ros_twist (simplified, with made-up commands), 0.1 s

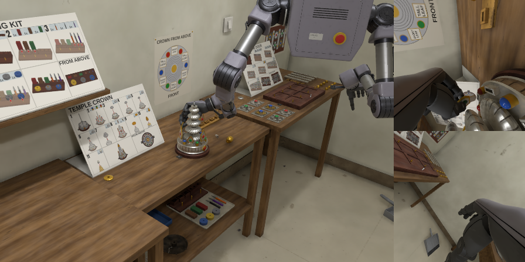R 308 -283 188, 12 -38 -92, 92 -30 25, 96, tips 15 -12 123, 26 105 124, 5 106 125, -16 106 122, -40 102 103. L -13 545 114, -70 49 -52, -60 -80 6, 0, tips 15 -38 124, 21 -54 125, 5 -52 125, -12 -42 56, -28 -39 51. Base. Camera -1585 289 888, 89 11 -45, 15 -99 5

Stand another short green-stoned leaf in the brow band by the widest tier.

right_twist: {linear: {x: 0.000, y: 0.000, z: 0.000}, angular: {x: 0.00, y: 0.00, z: 0.00}}
right_gripper: {position: 0.096}
right_thumb: {thumb_x: 0.000, thumb_y: 0.000, thumb_z: 0.000}
right_index: {index_x: 0.000, index_y: 0.000, index_z: 0.000}
right_middle: {middle_x: 0.000, middle_y: 0.000, middle_z: 0.000}
right_ring: {ring_x: 0.000, ring_y: 0.000, ring_z: 0.000}
right_little: {little_x: 0.000, little_y: 0.000, little_z: 0.000}
left_twist: {linear: {x: -0.001, y: 0.004, z: -0.010}, angular: {x: -0.01, y: 0.02, z: -0.04}}
left_gripper: {position: 0.000}
left_thumb: {thumb_x: 0.000, thumb_y: 0.000, thumb_z: 0.000}
left_index: {index_x: 0.000, index_y: 0.000, index_z: 0.000}
left_middle: {middle_x: 0.000, middle_y: 0.000, middle_z: 0.000}
left_ring: {ring_x: 0.000, ring_y: 0.000, ring_z: 0.000}
left_little: {little_x: 0.000, little_y: 0.000, little_z: 0.000}
cmd_vel: {linear: {x: 0.000, y: 0.000}, angular: {z: 0.00}}
